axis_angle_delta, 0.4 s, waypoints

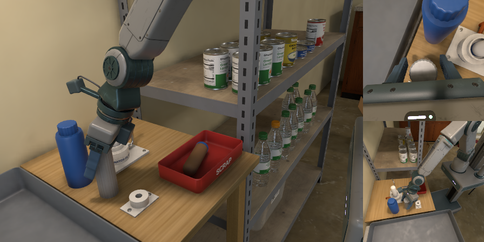R 631 197 79, 40 14 -91, 33 -94 0, 64. Base. Camera 207 571 418, 45 -78 -43, -88 -48 -6

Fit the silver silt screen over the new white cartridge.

position: 0.0 -0.1 -0.1; rotation: 0.26 -0.96 -0.12 0.1; gripper: 2.4
base: 0.0 0.0 0.0
